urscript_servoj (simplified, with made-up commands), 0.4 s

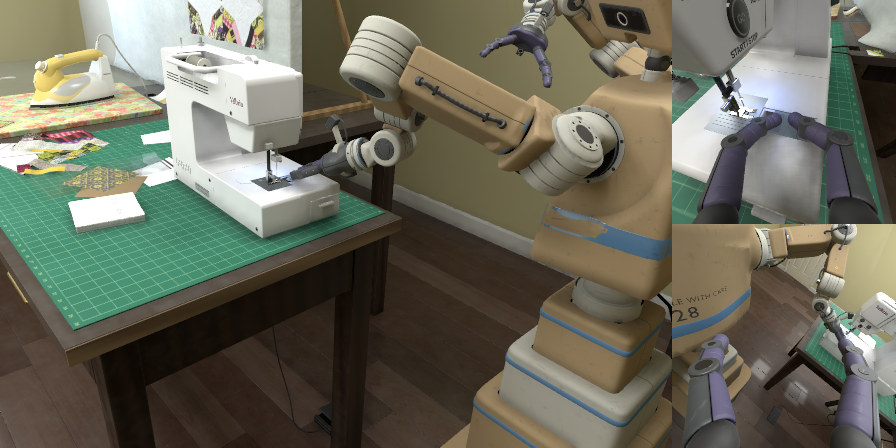R joints 102 36 -55 95 -67 53 141, 324 -61 291, -34 84 -41, 80 49 35, 126, tips 0 -74 146, 0 74 147. L joints -49 138 39 128 -57 -56 -88, 525 370 89, 87 23 -43, 26 -97 1, 6, tips 0 13 146, 0 -10 146. Torso joints 390. Camera -311 1021 494, 66 -60 -44, -66 -75 3
right: servoj([1.7745, 0.6336, -0.9686, 1.6639, -1.1629, 0.9269, 2.4558])
right: rq_move(0)
right: set_thumb([0.000, -0.074, 0.146])
right: set_index([0.000, 0.074, 0.147])
left: servoj([-0.8479, 2.4065, 0.6877, 2.2278, -0.9908, -0.9729, -1.5387])
left: rq_move(243)
left: set_thumb([0.000, 0.013, 0.146])
left: set_index([0.000, -0.010, 0.146])
set_torso([0.390])

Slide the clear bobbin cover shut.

right: servoj([1.7776, 0.6329, -0.9696, 1.6608, -1.1643, 0.9289, 2.4548])
left: servoj([-0.8186, 2.2751, 0.6453, 2.2029, -0.8338, -0.9464, -1.7928])
left: rq_move(240)
left: set_thumb([0.000, 0.012, 0.147])
left: set_index([0.000, -0.012, 0.147])
